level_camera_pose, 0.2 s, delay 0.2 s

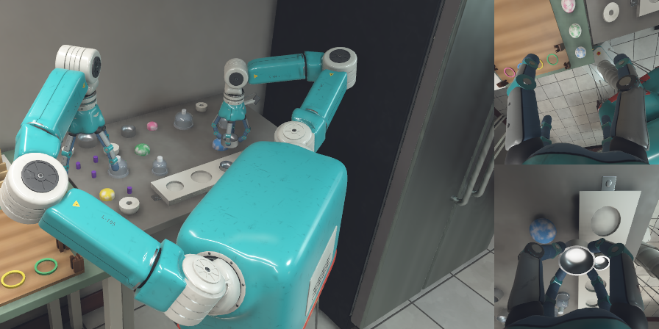R 39 941 1503, 0 100 1, -13 1 -99, 48, tips 0 -30 123, 30 0 123, 0 31 123, -31 0 123. L -276 723 1031, 0 100 0, 40 0 92, 126, tips 0 73 123, 73 0 123, 0 -73 123, -73 0 123. Base. Camera 1023, 5 57 82, 100 -10 0
R510735626500600501487501401048t500500500i500500500m500500500r500500500 L431681508500600500540500592126t500500500i500500500m500500500r500500500 B500500500

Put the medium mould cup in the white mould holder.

R525734622500600500487500401033t500512496i483500494m500482494r518500494
